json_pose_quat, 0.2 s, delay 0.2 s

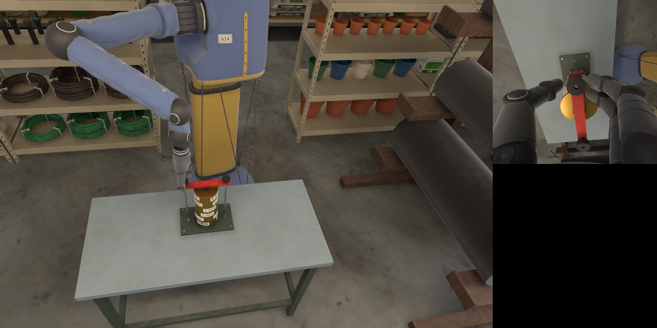R 671 -408 304, -1 0 -100, -93 37 1, 42, tips 0 -33 177, 15 31 178, -15 31 178. Base. Camera 1536 -563 1345, -61 31 -73, 37 93 8
{"arm": {"position": [0.671, -0.408, 0.304], "rotation": [0.005, 0.560, -0.828, 0.000], "gripper": 0.042, "thumb": [0.000, -0.033, 0.177], "index": [0.015, 0.031, 0.178], "middle": [-0.015, 0.031, 0.178]}, "base": [0.000, 0.000, 0.000]}

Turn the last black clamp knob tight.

{"arm": {"position": [0.673, -0.406, 0.304], "rotation": [0.002, 0.833, -0.553, -0.002], "index": [0.015, 0.032, 0.178], "middle": [-0.015, 0.032, 0.178]}}
